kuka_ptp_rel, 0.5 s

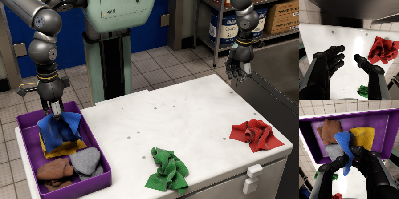R joints 136 47 -142 92 -73 28 -54, 546 -405 1033, 0 0 -100, -100 1 0, 2, tips 0 -7 142, 23 8 145, 0 13 146, -23 10 145. L joints 125 38 -133 96 -69 24 -38, 562 289 992, -1 1 -100, 100 -1 -1, 23, tips 0 21 145, 23 -19 146, 0 -19 146, -23 -20 147. Torso joints 716. Base. Camera 1491 -527 1780, -72 34 -60, 43 90 0

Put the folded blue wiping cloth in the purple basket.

R: PTP_REL {A1 -3.57, A2 5.61, A3 4.35, A4 4.77, A5 0.81, A6 -7.77, A7 2.22}
R: GRIP(0.0)
L: GRIP(23.2)
